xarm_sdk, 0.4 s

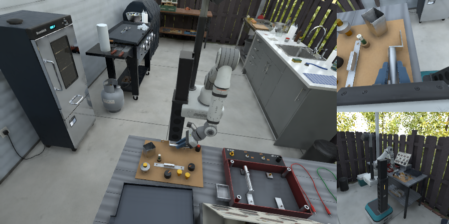R -126 -405 900, -72 -7 -70, -4 100 -6, 20. Base. Camera -154 -1118 1726, -5 77 -63, 99 12 7
arm.set_servo_cartesian([-126.0, -404.7, 900.1, -175.2, -45.8, 178.7])
arm.set_gripper_position(155)
base.move(0.0, 0.0, 0.0)

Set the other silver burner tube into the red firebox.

arm.set_servo_cartesian([-152.6, -390.8, 908.8, -150.4, -41.5, 161.4])
arm.set_gripper_position(0)
base.move(-0.1, 0.0, 0.0)
